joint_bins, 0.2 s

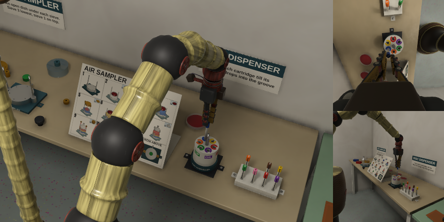R joints -16 31 22 75 0 51 86, 687 189 986, 2 0 -100, -94 -34 -2, 12. Torso joints 263. Base. Camera -258 -481 2105, 53 49 -69, 71 -70 5

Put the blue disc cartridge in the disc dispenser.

128 134 131 126 128 120 128 6 128 128 128 128
